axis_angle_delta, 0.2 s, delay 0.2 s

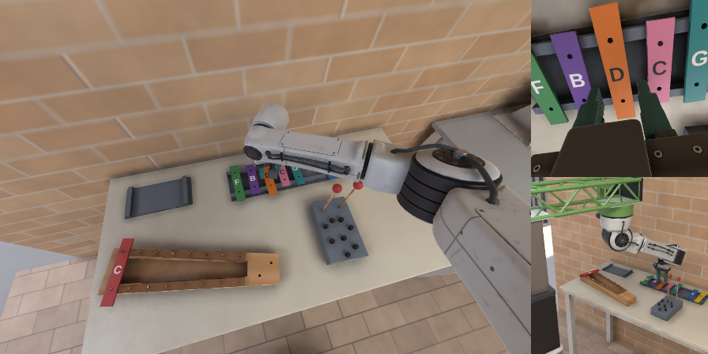R 868 205 845, 0 0 -100, 31 -95 0, 42. Base. Camera 509 198 1423, 51 3 -86, 5 -100 0

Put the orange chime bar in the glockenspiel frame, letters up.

position: 0.6 0.3 -3.6; rotation: -0.68 -0.43 -0.59 0.2
base: 0.0 0.0 0.0
